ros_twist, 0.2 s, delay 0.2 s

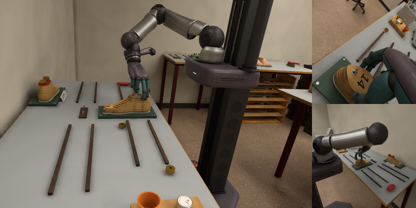R 395 99 85, 0 1 -100, -26 97 1, 49, tips 15 15 124, 24 78 125, 6 79 125, -10 42 56, -22 42 51. Base. Camera 561 948 378, -25 -90 -35, -97 23 10

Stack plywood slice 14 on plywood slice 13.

twist: {linear: {x: 0.000, y: 0.000, z: 0.000}, angular: {x: 0.00, y: 0.00, z: 0.00}}
gripper: {position: 0.056}
thumb: {thumb_x: -0.001, thumb_y: -0.021, thumb_z: 0.000}
index: {index_x: -0.001, index_y: 0.026, index_z: 0.001}
middle: {middle_x: 0.000, middle_y: 0.026, middle_z: 0.000}
ring: {ring_x: 0.000, ring_y: 0.000, ring_z: 0.000}
little: {little_x: 0.000, little_y: 0.000, little_z: 0.000}
cmd_vel: {linear: {x: 0.000, y: 0.000}, angular: {z: 0.00}}
